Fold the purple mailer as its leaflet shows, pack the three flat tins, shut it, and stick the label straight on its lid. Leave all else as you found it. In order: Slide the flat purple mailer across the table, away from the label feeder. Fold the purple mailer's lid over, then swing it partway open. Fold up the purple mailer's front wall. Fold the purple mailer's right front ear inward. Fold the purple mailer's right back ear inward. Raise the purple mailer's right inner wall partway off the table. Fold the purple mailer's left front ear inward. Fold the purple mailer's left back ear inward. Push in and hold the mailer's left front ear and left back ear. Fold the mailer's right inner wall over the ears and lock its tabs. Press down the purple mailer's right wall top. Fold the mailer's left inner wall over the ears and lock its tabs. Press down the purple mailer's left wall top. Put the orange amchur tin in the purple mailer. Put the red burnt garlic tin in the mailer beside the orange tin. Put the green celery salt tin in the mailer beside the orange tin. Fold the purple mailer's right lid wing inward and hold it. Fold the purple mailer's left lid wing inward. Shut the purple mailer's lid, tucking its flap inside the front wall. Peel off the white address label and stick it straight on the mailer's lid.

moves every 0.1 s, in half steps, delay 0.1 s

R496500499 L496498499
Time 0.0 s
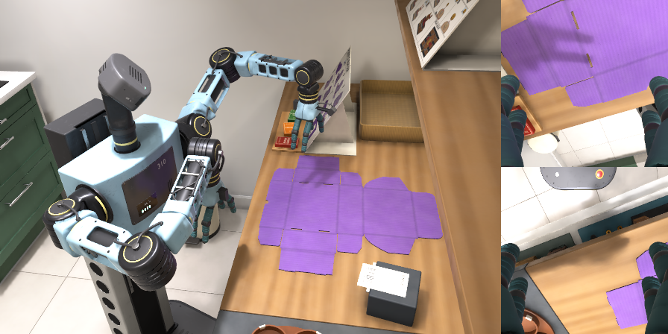C535 R463706484500600500552500585112t519434631i519566631m481566631r481434631e438668414 L534698572500600500448500415112t519566631i519434631m481434631r481566631e469650613

R496494499 L496494499
R498482500e500484500 L496482499e502484500
R498468500e500470500 L498468500e502470500
R498464500e500464500 L498464500e502464500
R496476499e500474500 L496474499e502474500
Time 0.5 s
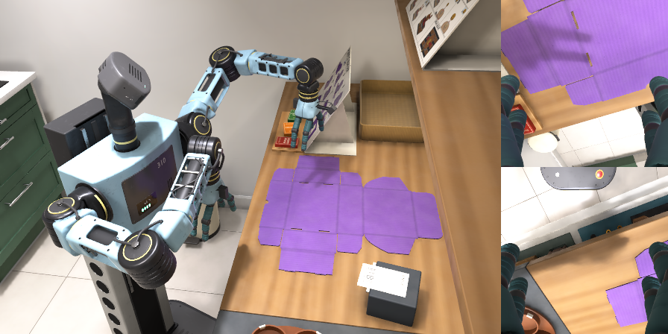C535 R463703484499600501552500585112t519434631i519566631m481566631r481434631e438665414 L534695572500600500448500415112t519566631i519434631m481434631r481566631e469647613

L496486499
hold
hold
hold
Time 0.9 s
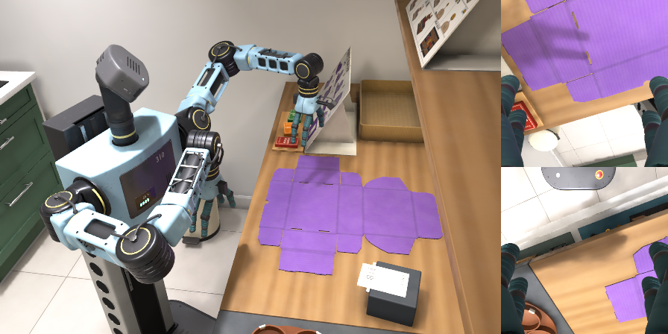C535 R463701484499600500552500585112t519434631i519566631m481566631r481434631e438663414 L534693572500600500448500415112t519566631i519434631m481434631r481566631e469645613

R500498500500502498500
R510500502502506490500
R530504505504514480500e497492497
R552506507509520467500e492486492
R578504509514528454500e487480487
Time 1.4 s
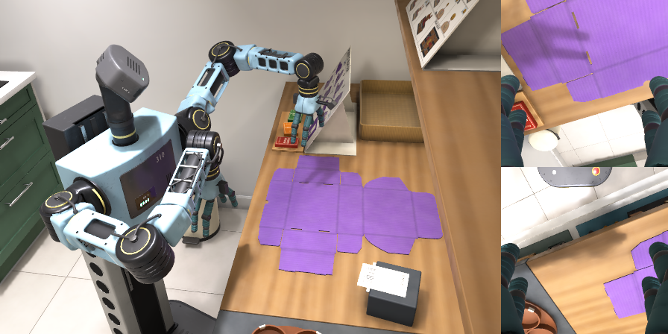C535 R466701485505600502556496583112t519434631i519566631m481566631r481434631e437662413 L534693572500600500448500415112t519566631i519434631m481434631r481566631e469645613

R600496512519532441500e482472482
R618482512526532428500e478466481
R630462512535528416500e470460477
R631438517541516407500e465458474
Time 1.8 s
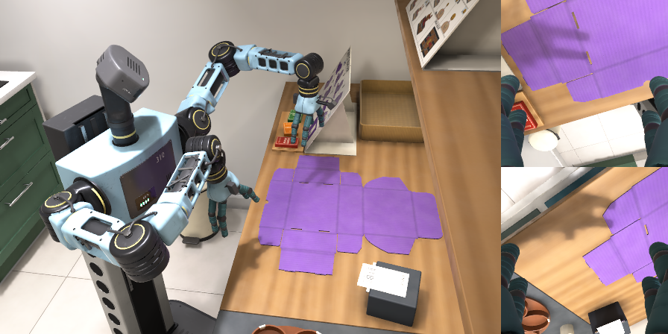C535 R483700487537593508564469570112t519434631i519566631m481566631r481434631e434657411 L534693572500600500448500415112t519566631i519434631m481434631r481566631e469645613

R620414522546502402500e457456470
R593396535548482402500e453454471
R553388549545460408500e447452470
R503398562538436420500e441450469
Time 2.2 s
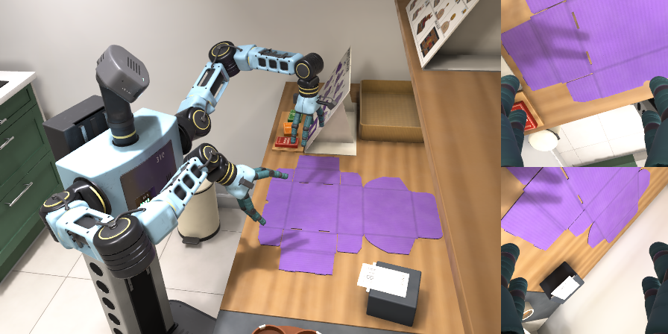C535 R504687491578557526537425556112t519434631i519566631m481566631r481434631e428649407 L534693572500600500448500415112t519566631i519434631m481434631r481566631e469645613

R452412567525414434500e436458467
R417416560507400440500e433478459
R398418535485394437500e431502452
R389432502466394433500e428518447
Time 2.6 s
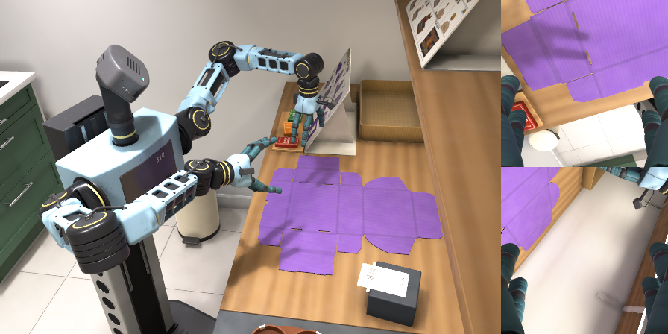C535 R498670503572522566481414548112t519434631i519566631m481566631r481434631e417644401 L534693572500600500448500415112t519566631i519434631m481434631r481566631e469645613

R387464465448400431500e426532447
R391510427430408437500e425538449
R402556388416420446500e426540455
R418590351404434460500e427538461
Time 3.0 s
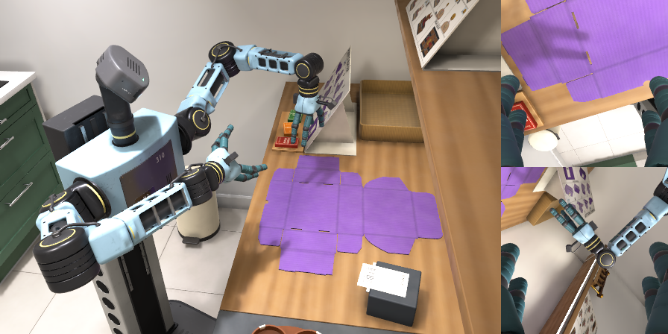C535 R480665498536524590428445544112t519434631i519566631m481566631r481434631e404649393 L534693572500600500448500415112t519566631i519434631m481434631r481566631e469645613

R432608317395448473500e425534467
R444612291392464486500e430532474
R450604272392476497500e436526482
R450590264396488508500e439522487
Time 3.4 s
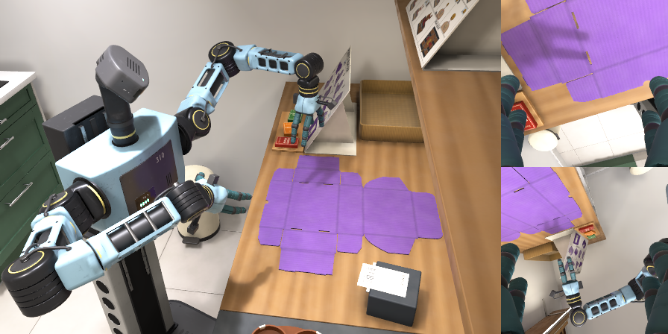C535 R469682469520565573410482540112t519434631i519566631m481566631r481434631e392655388 L534693572500600500448500415112t519566631i519434631m481434631r481566631e469645613

R445570267404498516500e444516492
R438548281413506522500e450518493
R435530303423510526500e458514495
R435516332435514527500e468514497
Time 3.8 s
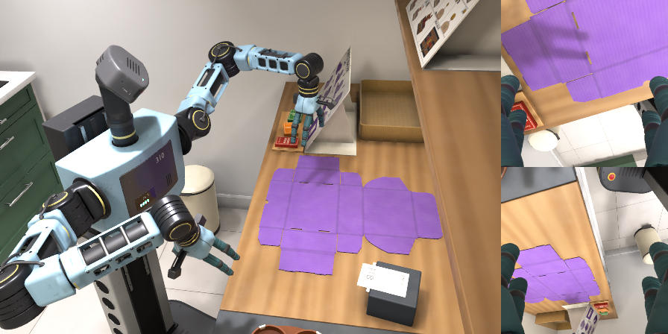C535 R460694432513594533410497544112t519434631i519566631m481566631r481434631e382658386 L534693572500600500448500415112t519566631i519434631m481434631r481566631e469645613

R440508364447514525500
R449500397461512520500
R462498432472508514500
R476498462
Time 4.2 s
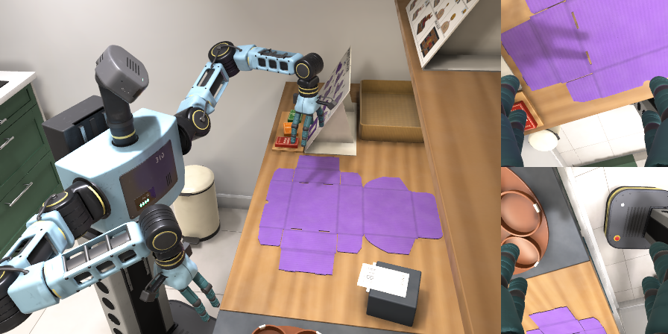C535 R451696410503600505414500551112t519434631i519566631m481566631r481434631e378660386 L534693572500600500448500415112t519566631i519434631m481434631r481566631e469645613

R487498483491502504500
R495498495
hold
hold
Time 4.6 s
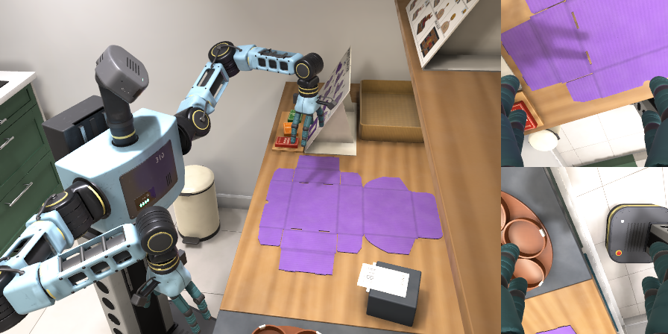C535 R449696406500600500414500552112t519434631i519566631m481566631r481434631e378660386 L534693572500600500448500415112t519566631i519434631m481434631r481566631e469645613

hold
hold
R496500501
hold
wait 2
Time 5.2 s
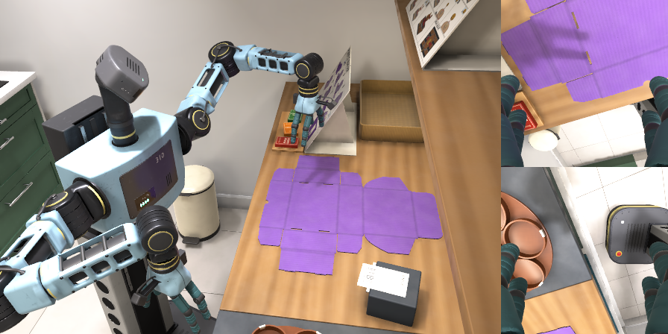C535 R449696406500600500414500552112t519434631i519566631m481566631r481434631e378660386 L534693572500600500448500415112t519566631i519434631m481434631r481566631e469645613

hold
L498498498498502498500
L502500492495506495500
L508500481490512490500
L515502469483522484500
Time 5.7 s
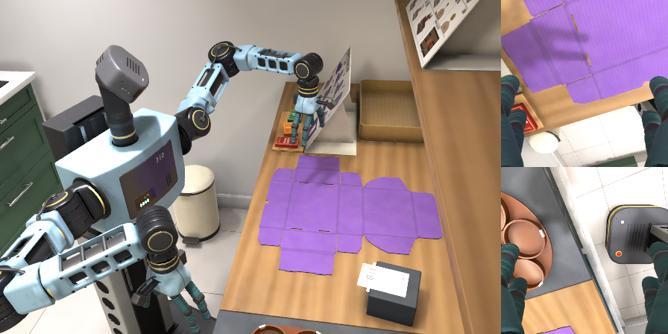C535 R449696406500600500414500552112t519434631i519566631m481566631r481434631e378660386 L534693571502600498446499416112t519566631i519434631m481434631r481566631e469646613

L525500450477534474500
R498498500 L531494433469544464500
L536486412463554455500
L538470392458564441500
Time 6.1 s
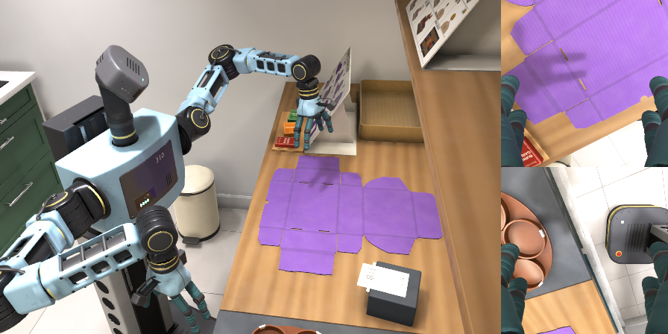C535 R449696406500600500414500552112t519434631i519566631m481566631r481434631e378660386 L540693561516597481429498430112t519566631i519434631m481434631r481566631e469650615

L539452371456572429500e501548515
L537428352454578414500e508554512
L539412341455576398500e517562508
L553418346463560391500e531554497
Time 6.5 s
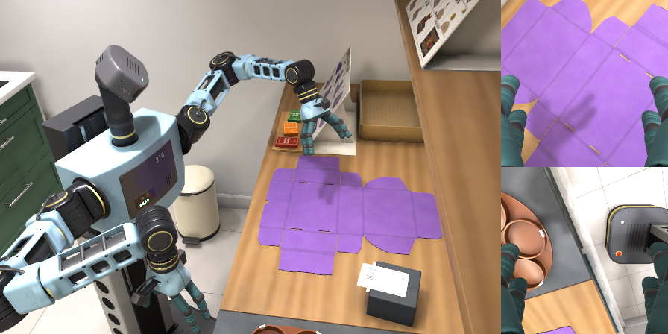C535 R449696406500600500414500552112t519434631i519566631m481566631r481434631e378660386 L547683538539576448410521462112t519566631i519434631m481434631r481566631e470658617

L565444363472538395500e543550489
L566472379476522407500e552540479
L548492384477520417500e555538475
L525498378474526423500
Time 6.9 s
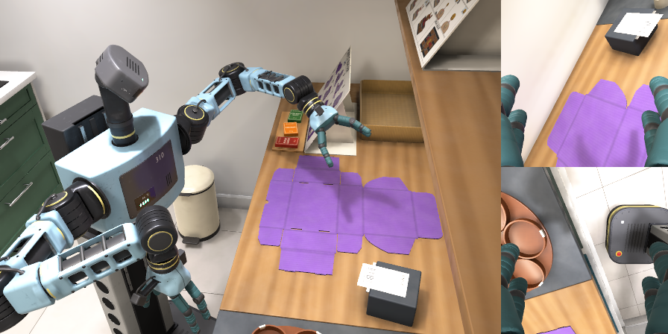C535 R449696406500600500414500552112t519434631i519566631m481566631r481434631e378660386 L558676517560541431426561472112t519566631i519434631m481434631r481566631e478666614

L498496372467540425500
L465496371461556428500
L426508379460576432500
L379520391468594431500
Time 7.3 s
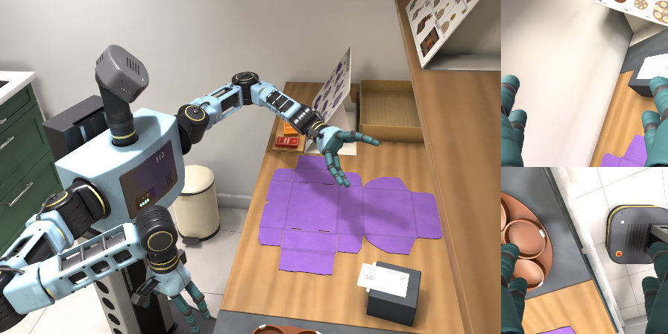C535 R449696406500600500414500552112t519434631i519566631m481566631r481434631e377660386 L556674496548503413449582474112t519566631i519434631m481434631r481566631e487672608

L320524407483614420500
L270518427499626393500
L247514458508628362500e540508460
L260524494513626341500e540490458
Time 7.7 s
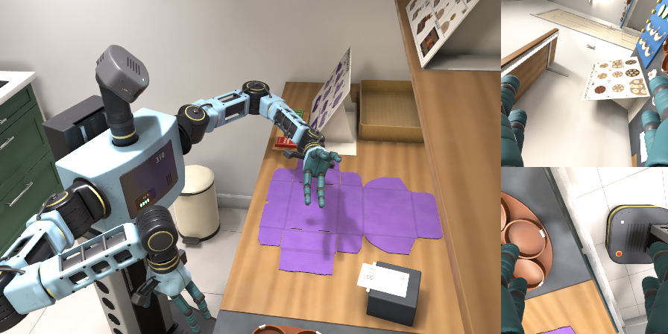C535 R449696406500600500414500552112t519434631i519566631m481566631r481434631e377660386 L523676482483489402488599490112t519566631i519434631m481434631r481566631e493677602

L297550529516622334500e537476461
L354576558521616339500e538468457
L417594578530606347500e531466460
L476594589537596359500e527460463
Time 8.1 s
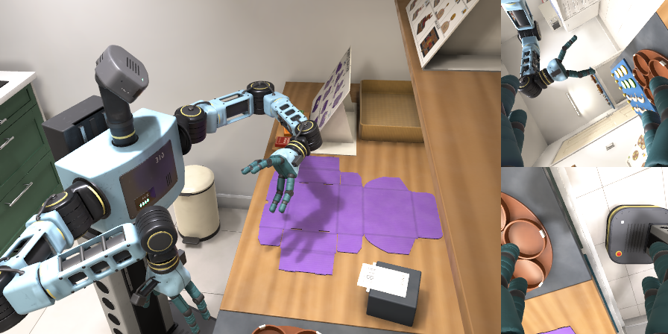C535 R449696406500600500414500552112t519434631i519566631m481566631r481434631e377660386 L494687489437537431564574481112t519566631i519434631m481434631r481566631e498673597

L522580593545582371500e524460464
L557556593548570384500e519458469
L577532587550556396500e514456474
L585510578547544410500
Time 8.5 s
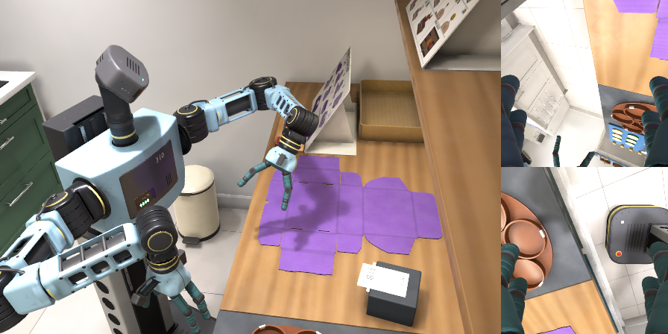C535 R449696406500600500414500552112t519434631i519566631m481566631r481434631e377660386 L501699504459586470587528460112t519566631i519434631m481434631r481566631e501666593

L581492569544532424500
L571482557538524439500
L556478545531516452500
L540480531522510466500
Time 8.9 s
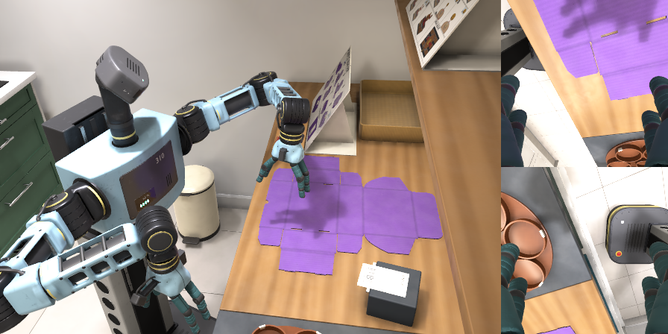C535 R449696406500600500414500552112t519434631i519566631m481566631r481434631e377660386 L513698515490599494586505450112t519566631i519434631m481434631r481566631e502662590

L522486519513506478500
hold
hold
hold
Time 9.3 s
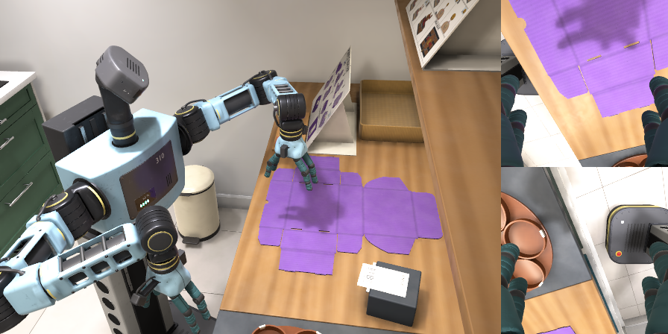C535 R449696406500600500414500552112t519434631i519566631m481566631r481434631e377660386 L517696517499600500585500448112t519566631i519434631m481434631r481566631e502661590

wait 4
L497498503
hold
hold
hold
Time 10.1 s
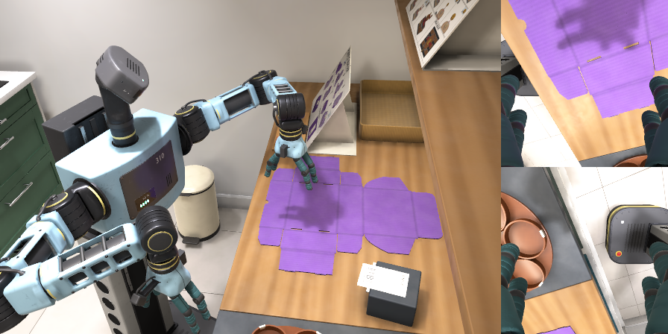C535 R449696406500600500414500552112t519434631i519566631m481566631r481434631e377660386 L517696517500600500585500448112t519566631i519434631m481434631r481566631e502661590

hold
L498500500 B498506508
B494517523
B489529541
B484539555
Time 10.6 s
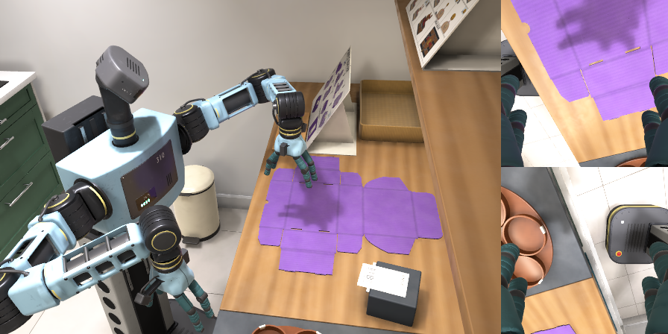C535 R454697411500600501412500548112t519434631i519566631m481566631r481434631e386660392 L517696525500600501587500451112t519566631i519434631m481434631r481566631e498661602

B480547565
B479551570
B479550570
B481545564
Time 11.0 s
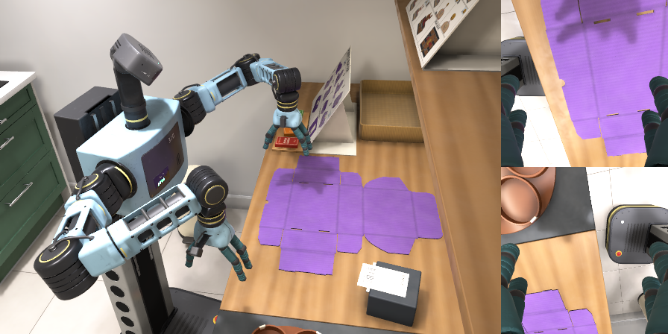C535 R475696446500600500405500531112t519434631i519566631m481566631r481434631e412660413 L515696569500600499595500468112t519566631i519434631m481434631r481566631e482661641

B484537553
B490527537
B495514519
hold
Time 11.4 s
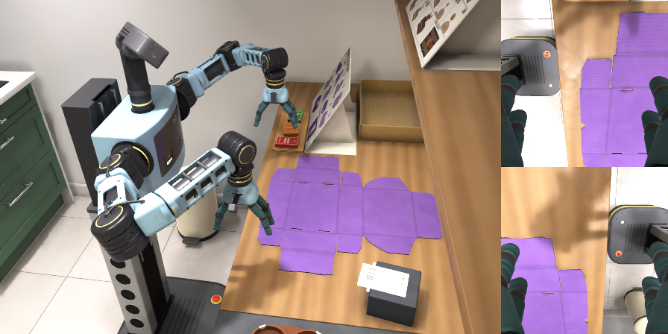C535 R485695472500600499402500518112t519434631i519566631m481566631r481434631e425660428 L508696600500600499598500482112t519566631i519434631m481434631r481566631e469661662

hold
hold
hold
hold
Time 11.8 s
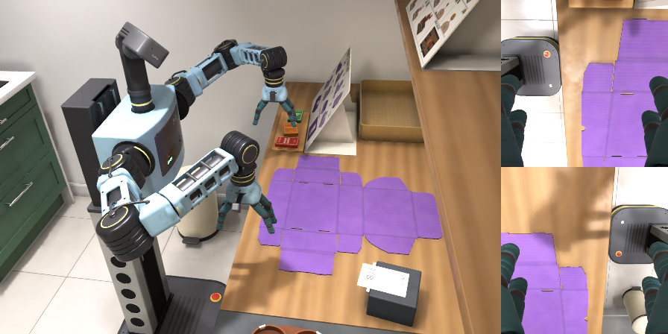C535 R485696471500600500402500518112t519434631i519566631m481566631r481434631e425660427 L509696599500600500598500482112t519566631i519434631m481434631r481566631e469661662

hold
hold
hold
E496500
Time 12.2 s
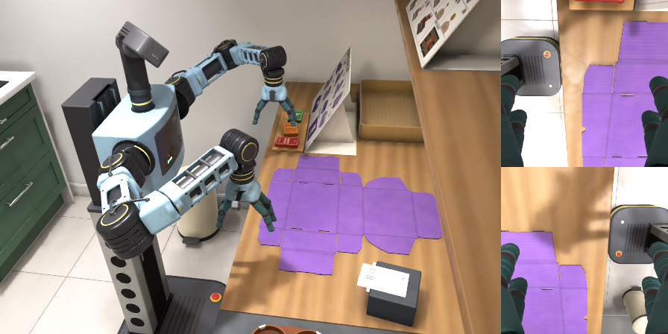C535 R485696472500600500402500518112t519434631i519566631m481566631r481434631e425660428 L509696600500600500598500482112t519566631i519434631m481434631r481566631e469661662

E477501
E446502
E411503
E384504
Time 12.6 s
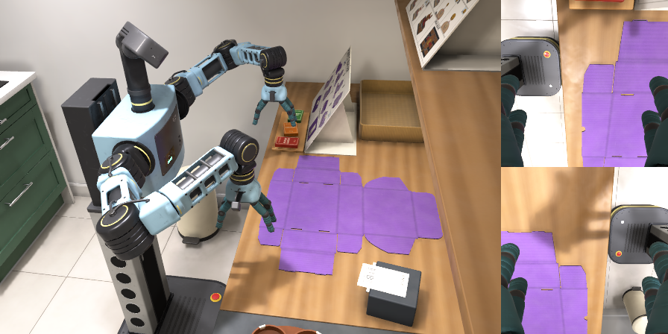C535 R485696472500600500402500518112t519434631i519566631m481566631r481434631e425660428 L509696600500600500598500482112t519566631i519434631m481434631r481566631e469661662

E373504
E380504
E405503
E441502
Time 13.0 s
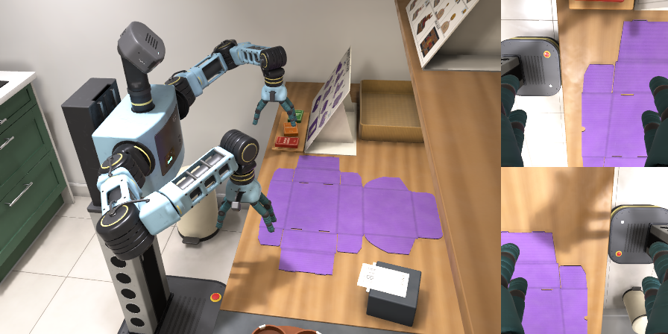C535 R485696472500600500402500518112t519434631i519566631m481566631r481434631e425660428 L509696600500600500598500482112t519566631i519434631m481434631r481566631e469661662

hold
hold
hold
hold
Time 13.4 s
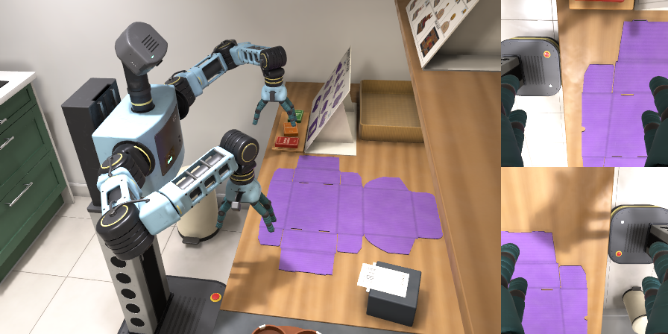C535 R485696472500600500402500518112t519434631i519566631m481566631r481434631e425660428 L509696600500600500598500482112t519566631i519434631m481434631r481566631e469661662

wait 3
Lt500506498i500494498m500494498r500506498
Lt500515492i500485492m500485492r500515492
Lt500523486i500476486m500476486r500524486
Lt500523484i500476484m500476484r500524484
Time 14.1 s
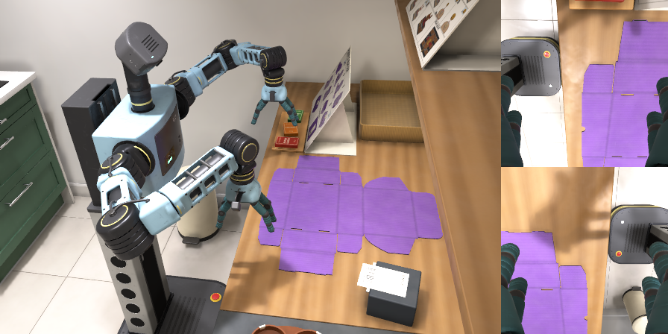C535 R485696472500600500402500518112t519434631i519566631m481566631r481434631e425660428 L509696600500600500598500482112t519579625i519422626m481422626r481578626e469661662

Li500483487m500483487r500517487
hold
hold
hold
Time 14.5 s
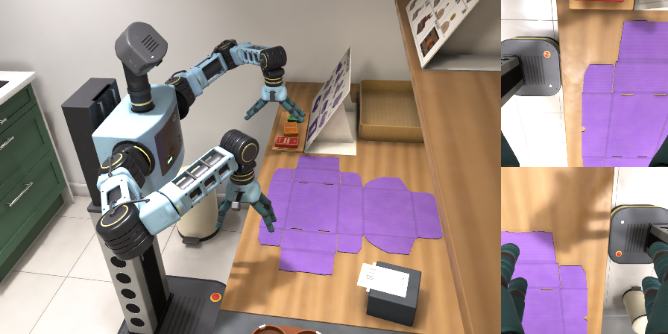C535 R485696472500600500402500518112t519434631i519566631m481566631r481434631e425660428 L509696600500600500598500482112t519594613i519406613m481406613r481594613e469661662

hold
Rt500494498i500506498m500506498r500494498
Rt500485492i500516492m500516492r500485492
Rt500477486i500524486m500524486r500476486
Rt500477484i500524484m500524484r500476484
Rr500483487
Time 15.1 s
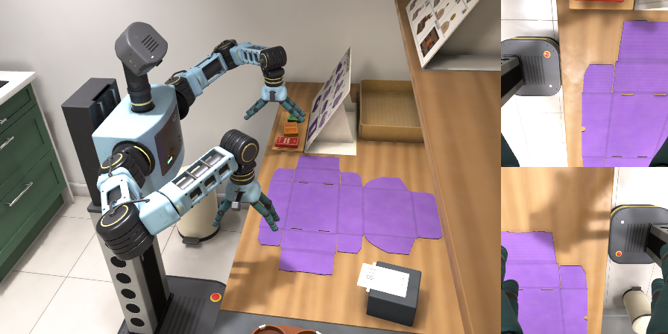C535 R485696472500600500402500518112t519417622i519582623m481582623r481418623e425660428 L509696600500600500598500482112t519594613i519406613m481406613r481594613e469661662

hold
hold
hold
R517506503497500496500t500508505i500493505m500493505r500508505 L516506497503504495500t500492505i500508505m500508505r500492505
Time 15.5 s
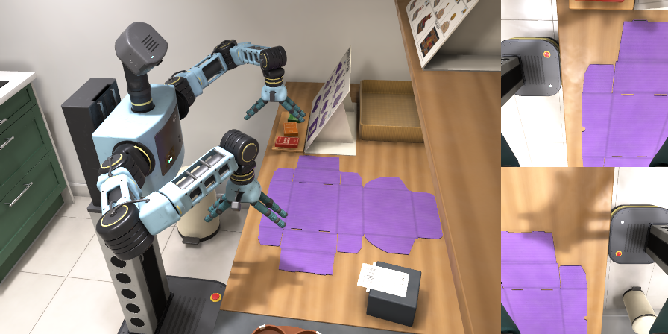C535 R485696472500600500402500518112t519406613i519594614m481594614r481406613e425660428 L509696600500600500598500482112t519594613i519406613m481406613r481594613e469661662

R538516505494500491500t500513508i500487508m500487508r500513508 L537516491504506489500t500487508i500513508m500513508r500487508
R571530509491498485500 L566530486509512482500
R596542511488498480500t500512507i500490505m500490505r500511506 L590540479512516475500t500488508i500512507m500512507r500488507
R614550513485498476500t500512508i500490506m500490506r500511507 L607548476515520471500t500488509i500512508m500512508r500488508
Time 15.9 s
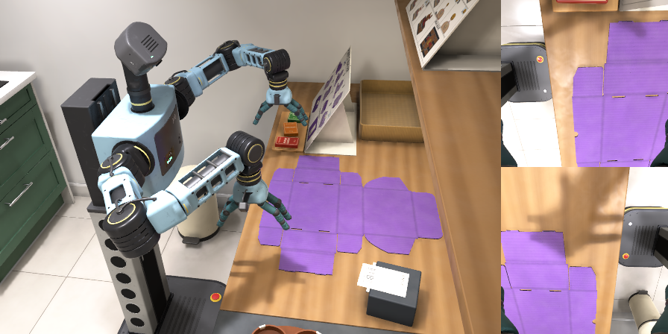C535 R494700473506600496402506517112t519419621i519582621m481582621r481418621e431660430 L517700598507600503597494476112t519581622i519418621m481418621r481582621e473661659

R623554514485498474500t500512508i500489507m500489507r500512508 L617552474514522467500t500488508i500512508m500512508r500488508
R627552515485498472500t500511507i500488508m500488508r500512508 L621552473514522465500t500486507i500512508m500512508r500488508
R629552515482496471500t500512504i500488506m500488506r500512506e571506544 L621552473513522463500t500484503i500513505m500513505r500487505e540508454
R631548514482496469500t500512502i500488504m500488504r500512503e572506550 L623548473513522461500t500486502i500513503m500513503r500487503
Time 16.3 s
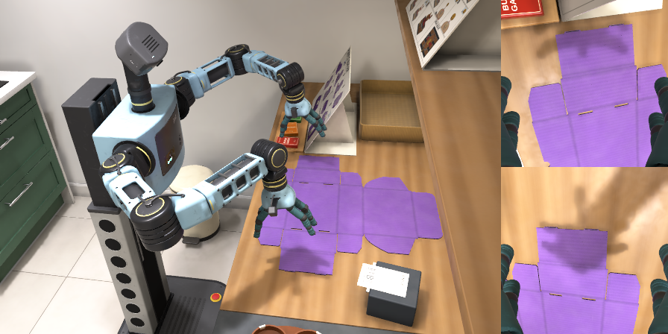C535 R515708475518598488403520515112t519433630i519570629m481570629r481431630e443661436 L537708594524597509591481464112t519565631i519431630m481431630r481569630e480663651

R631546514482496469500t500512501i500488502m500488502r500513502 L625548473513522459500t500488500i500513501m500513501r500487501
R631548514484496468500t500512500i500486501m500486501r500513500 L623550473513522459500t500488500i500513500m500513500r500487500
R627554515484496470500t500512500i500488500m500488500r500512500 L621554473511522461500t500488500i500512500m500512500r500488500
R621556514484498470500t500511500i500489500m500489500r500511500 L615554474510520464500t500488500i500512500m500512500r500488500
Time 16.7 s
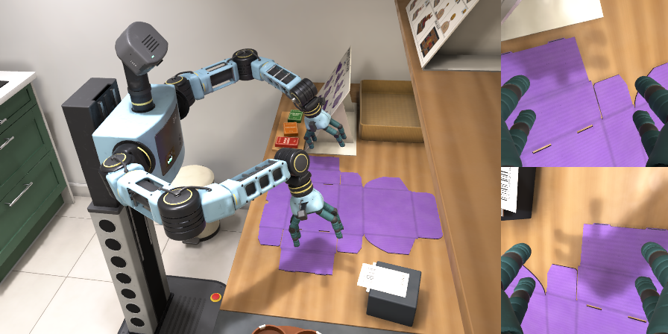C535 R537717477533592480407535511090t519448631i519555631m481555631r481446631e455663445 L558717589544589512581466452086t519549631i519447631m481447631r481553631e486665643

R610554512485498474500t500512500i500489500m500489500r500512500 L606552478508518466500t500488500i500512500m500512500r500488500
R589544510488498478500t500512500i500488500m500488500r500512500 L584542482507512470500t500495500i500512500m500512500r500488500
R565532508490498481500t500505500i500489500m500489500r500511500 L559532487506510477500t500495500i500510500m500510500r500490500
R536518506t500505500i500496500m500496500r500505500 L533516492i500505500m500505500r500495500
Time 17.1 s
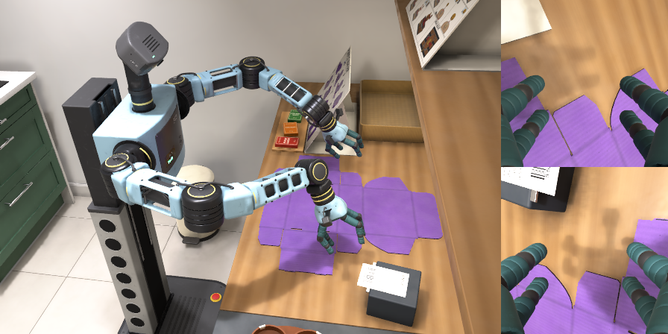C535 R553725478543587474411546507065t519462631i519542631m481542631r481459631e463668454 L574724586558581512571457444063t519539631i519460631m481460631r481540631e490669636

Rt500502500i500496500m500496500r500505500 Lt500499500i500501500m500501500r500499500
Ri500497500m500497500 L504500497t500494499i500508499m500508499r500492499
Rt500508499i500487499m500487499r500513499 Lt500499500i500501500m500501500r500499500
R500500498t500503500i500497500m500497500r500503500 Lt500495499i500508499m500508499r500492499
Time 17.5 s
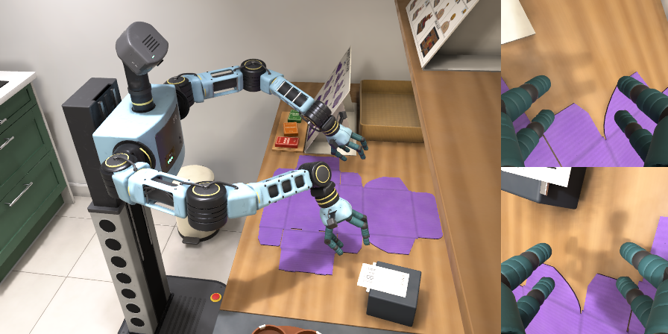C535 R555725479546585473413549506057t519464631i519537631m481537631r481464631e464668455 L576725586561579511569455443053t519535631i519465631m481465631r481535631e490670635

Rt500499500r500499500 Lt500502500i500499500m500499500r500501500
hold
hold
R496518501 L496518501
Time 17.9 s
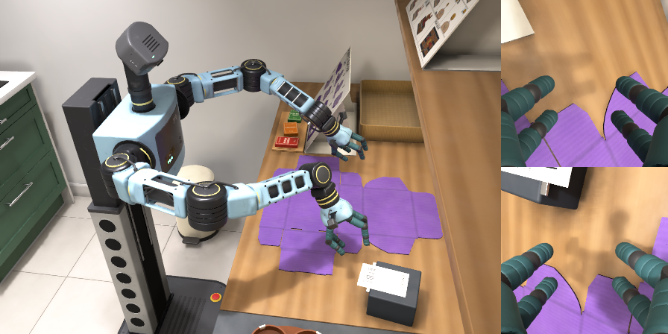C535 R556726479546585473413549506056t519464631i519536631m481536631r481464631e464669456 L576725586561579511569455443055t519536631i519465631m481465631r481535631e490670635

R496536501 L498536500
R496546501 L498546500
R498542500 L498542500
R496536501 L496536501
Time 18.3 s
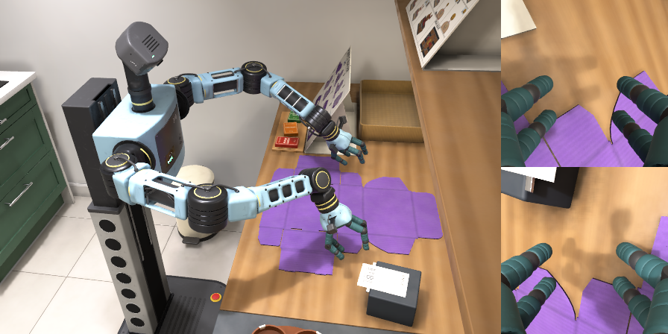C535 R555732479546585473413549506057t519464631i519536631m481536631r481463631e464671456 L576731586561579511569455443056t519536631i519464631m481464631r481536631e491673635

R492530501 L492530501
R474520501 L476518500
R451512499 L453510499
R429504499e470486459 L428504497e486492533
